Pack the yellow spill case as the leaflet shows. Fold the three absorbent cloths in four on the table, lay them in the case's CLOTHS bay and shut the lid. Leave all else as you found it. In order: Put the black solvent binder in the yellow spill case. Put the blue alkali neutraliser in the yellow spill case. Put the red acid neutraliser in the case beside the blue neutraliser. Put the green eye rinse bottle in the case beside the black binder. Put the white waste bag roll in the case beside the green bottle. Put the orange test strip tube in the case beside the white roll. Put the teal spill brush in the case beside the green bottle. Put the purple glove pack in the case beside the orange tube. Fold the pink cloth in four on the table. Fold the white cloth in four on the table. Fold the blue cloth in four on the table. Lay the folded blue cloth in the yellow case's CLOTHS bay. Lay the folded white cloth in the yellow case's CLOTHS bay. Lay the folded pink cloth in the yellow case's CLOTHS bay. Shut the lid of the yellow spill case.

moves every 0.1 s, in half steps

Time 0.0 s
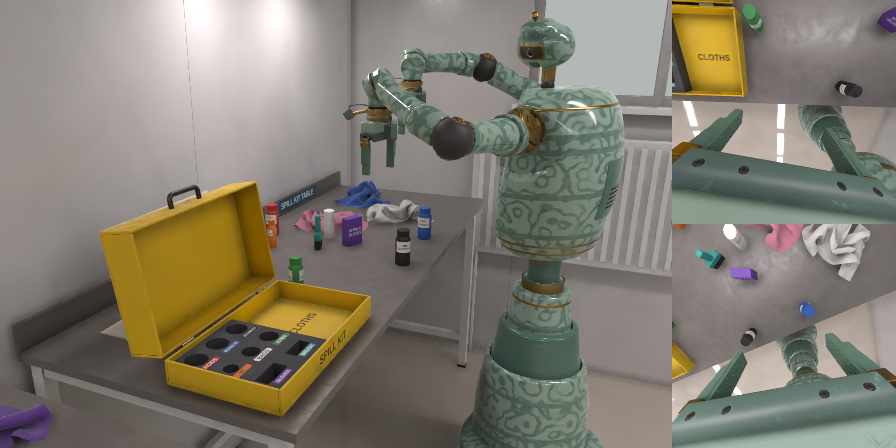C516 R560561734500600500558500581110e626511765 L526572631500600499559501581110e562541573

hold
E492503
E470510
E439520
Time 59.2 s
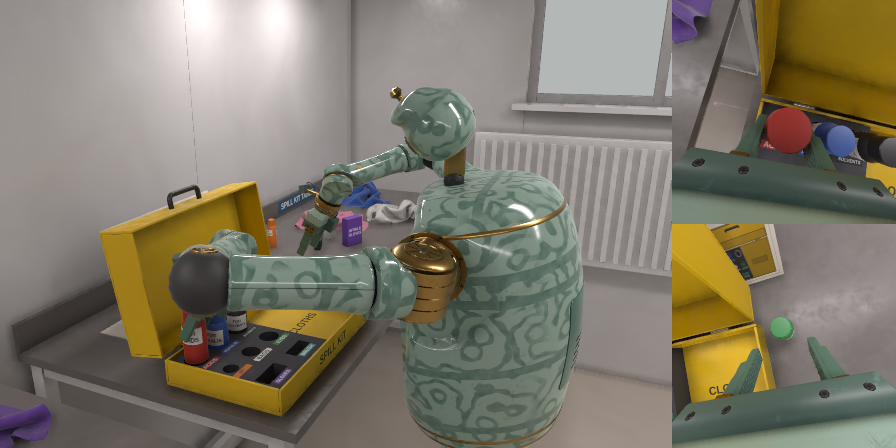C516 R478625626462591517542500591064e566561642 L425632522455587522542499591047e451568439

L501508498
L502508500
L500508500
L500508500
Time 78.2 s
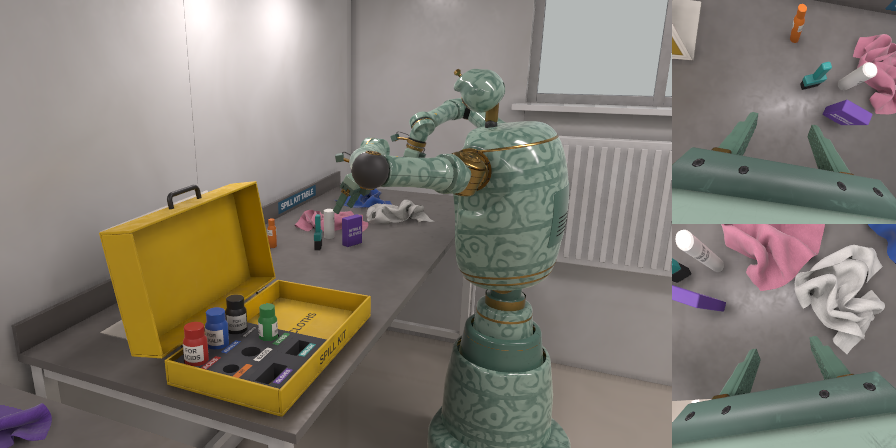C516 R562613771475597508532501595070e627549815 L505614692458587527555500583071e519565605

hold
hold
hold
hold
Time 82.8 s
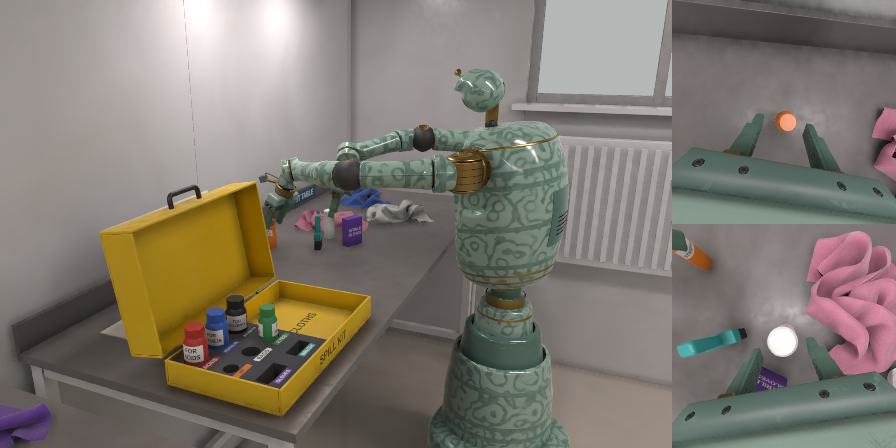C516 R495637751475597505518500598061e577573771 L445640728466591525558500581056e508580657

R488536503 L492532507
R490530502 L494526507
R493524503 L497520503
R494516502 L499514503
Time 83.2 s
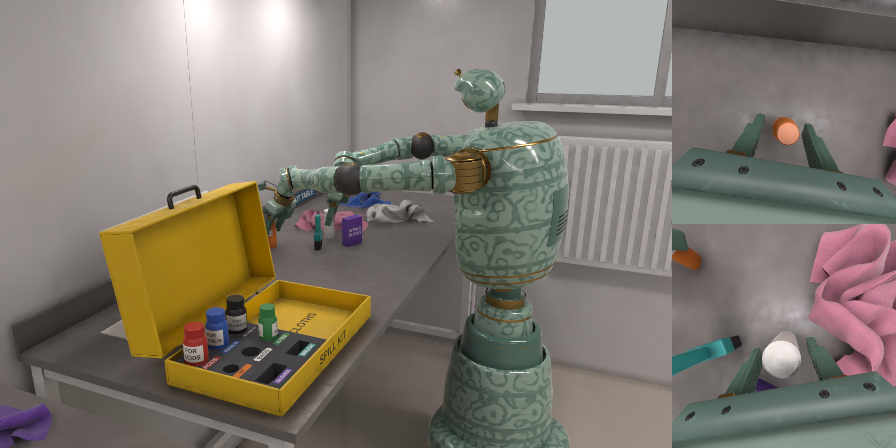C516 R493645752475597505518500598061e576578767 L443646729465591525558500582053e509584661

R496508501
R500502500 L500500500
L500498500
hold
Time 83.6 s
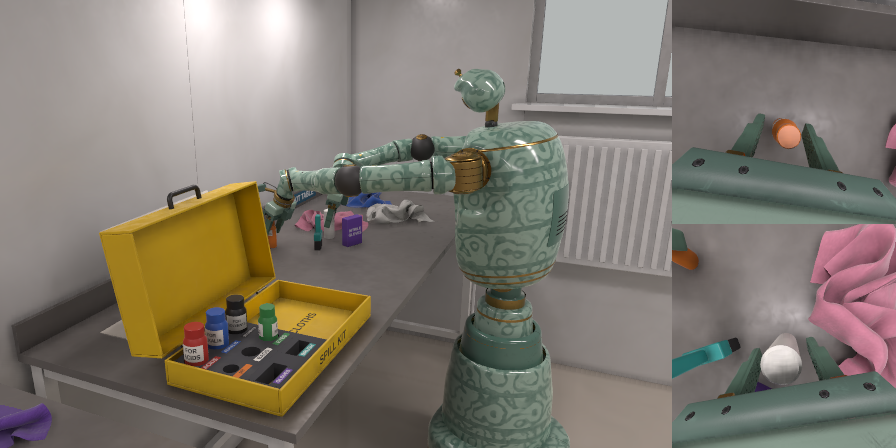C516 R492646752475597505518500598061e576579766 L443647730465590525558500582053e509585662

R502498499500500500464 L502500499500500500465
hold
hold
hold
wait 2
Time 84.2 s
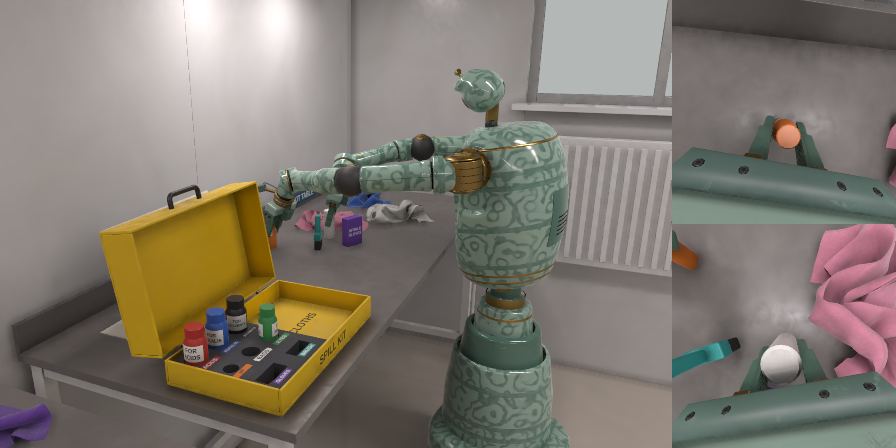C516 R492646752475597505518500598037e576579766 L443647730465590525558500582029e509585662

R500482500 L500482500e499484503
R500464500 L500462500
R502444499 L503442501
R504432499 L506434498
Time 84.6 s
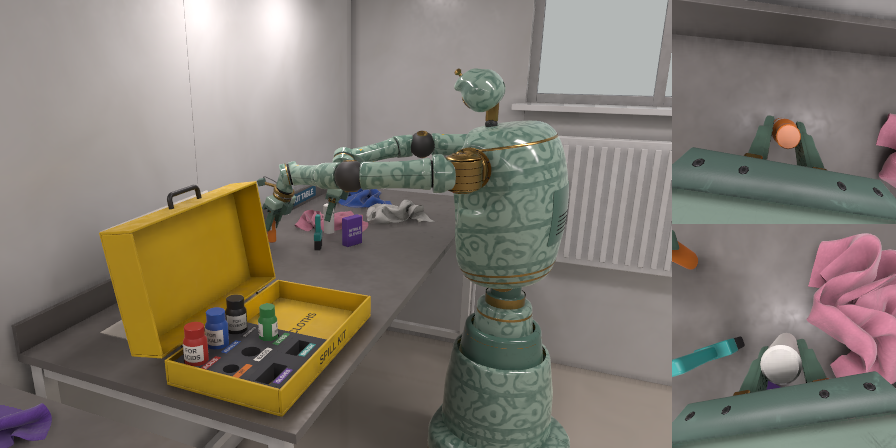C516 R492639752474597505518500598037e576575767 L443640730465590525558500582029e509580661

R508428499 L508426493
R513430499 L513428489
R522436500 L522432480
R530442499 L530436473
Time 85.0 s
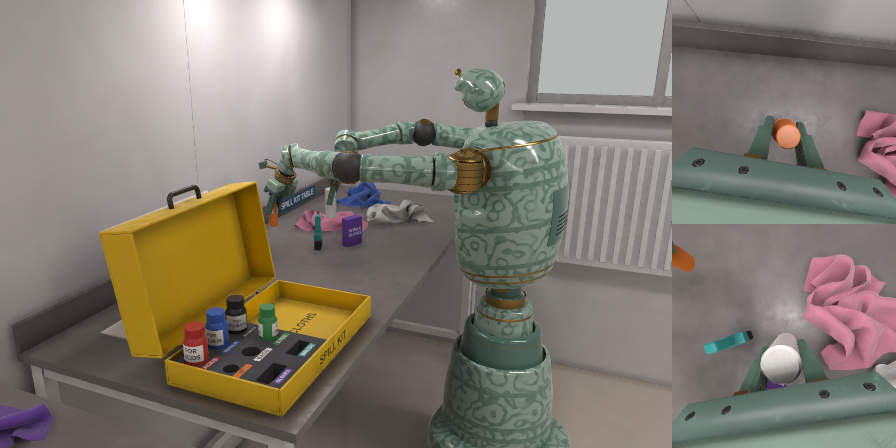C516 R495624752474597505518500598037e578565771 L446625727465590525557500582029e508573655

R539450500 L536442465
R543454500 L542448460e501466442
R548462503500502500500 L549456460e506468438
R553470505500504500500 L554468462e508474443
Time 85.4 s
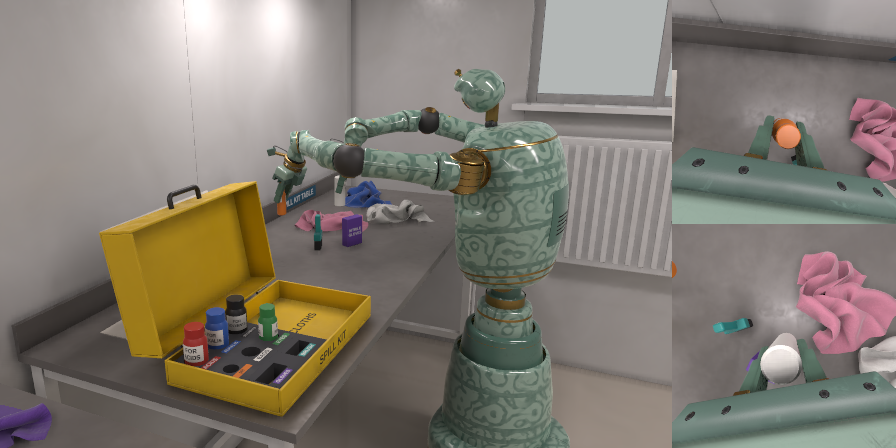C516 R503615752474596505519500598037e583556780 L454614719465590525557500582029e508566641

R561480508499510498500 L560478461
R568488510499514498500e535482551 L565488464
R573496510499516498500 L568498465497498499500
R576500513499518498500 L572502465
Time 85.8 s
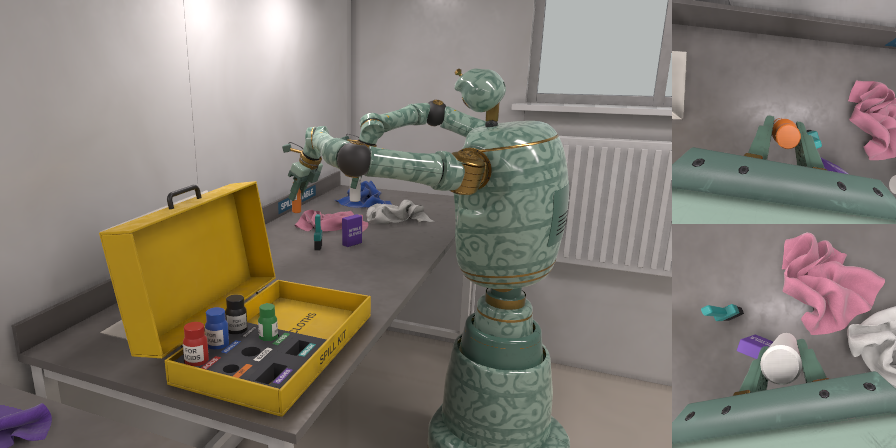C516 R517612754475596507528500596037e591551791 L468611711464590524557500582029e511563629

R576500513500518500500 L572500465
R578500512500518500500 L574502465
R576502513499516498500 L572504465499498498500
R574502514501516497500 L572504465
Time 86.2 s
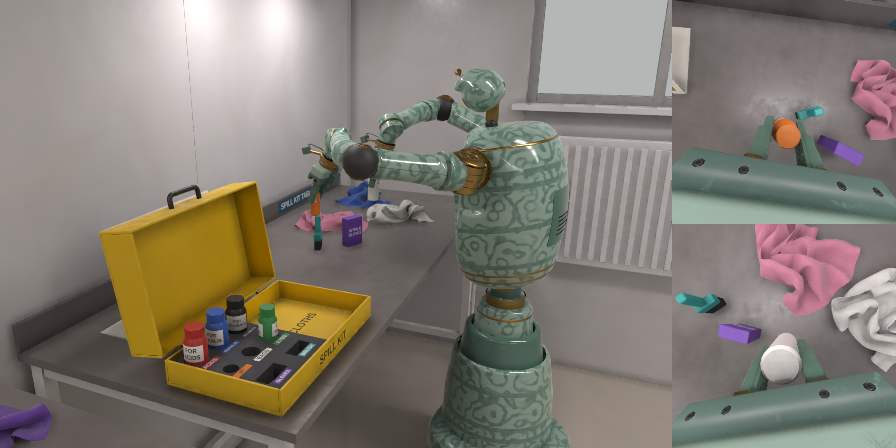C516 R534612757475596510540501592037e600548800 L483611704464590524556501583029e514563619

R574502514501518497500 L570502466
R576502513499518498500 L570504466499498498500
R569502512499514498500 L566504470
R556500510499512498500 L554502474
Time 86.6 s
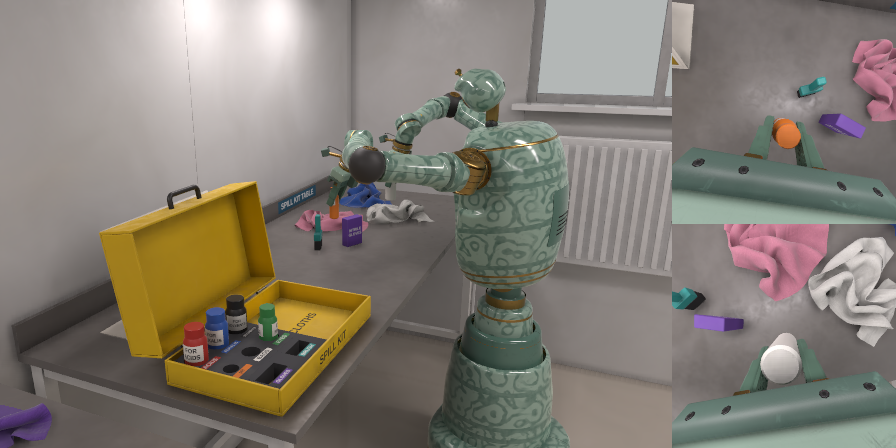C516 R549612760477596513550500587037e609546806 L498612697464590524555500583029e518563611

R542500507499510498500 L540502480
R529500504500508500500 L528502485
R516500502 L517502493
R507500502
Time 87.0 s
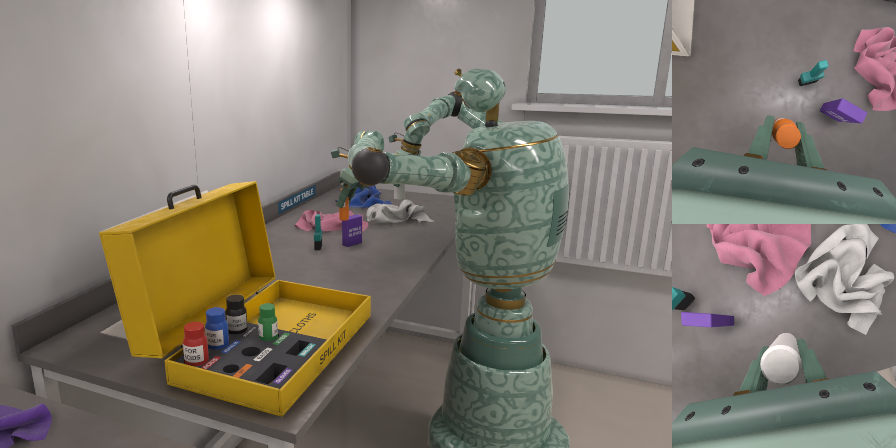C516 R556612761478596514555500584037e613545808 L504612693464590523555500583029e519564608

hold
hold
hold
B499503501
